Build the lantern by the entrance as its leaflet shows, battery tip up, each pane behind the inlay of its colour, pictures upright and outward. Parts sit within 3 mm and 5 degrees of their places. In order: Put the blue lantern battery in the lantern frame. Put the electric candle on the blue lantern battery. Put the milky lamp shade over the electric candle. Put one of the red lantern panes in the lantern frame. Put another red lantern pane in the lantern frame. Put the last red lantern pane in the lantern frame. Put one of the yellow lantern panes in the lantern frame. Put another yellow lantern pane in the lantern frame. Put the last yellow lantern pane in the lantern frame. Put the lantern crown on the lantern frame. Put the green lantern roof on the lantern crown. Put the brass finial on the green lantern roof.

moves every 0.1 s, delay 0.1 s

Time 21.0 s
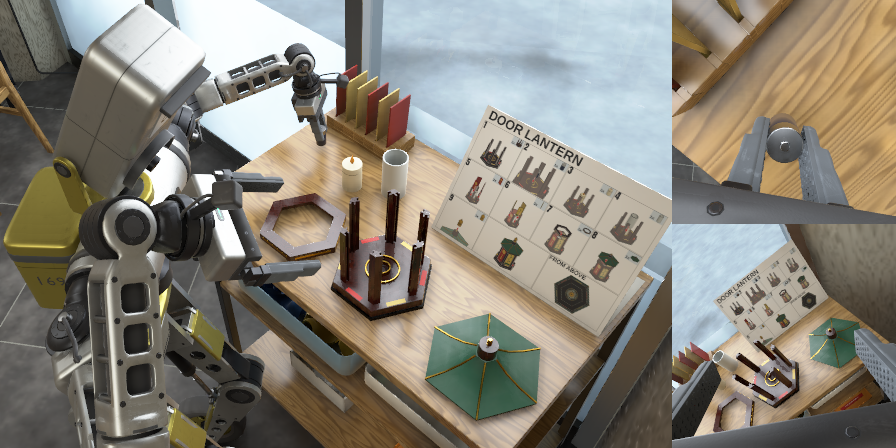C548 R492648386575548545538524411110e453672310 L493771574521598496478500402025e416729549

L512461463
L513461458
L514462456e512480511
L515466453499501500500e514472514
L516470450e520472513
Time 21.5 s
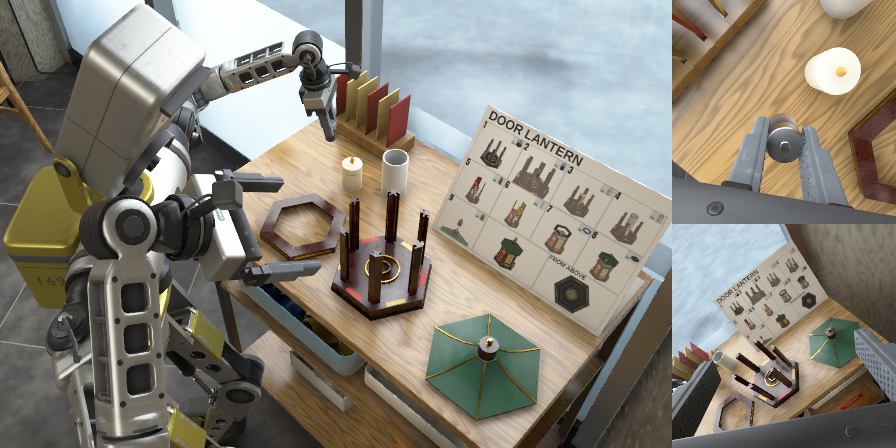C548 R492648386575548545538524411110e453672310 L500750553520598496478501402025e420723552

L518474447499501500500
L518476446
L516480451
L513483457
L513483458e523416495
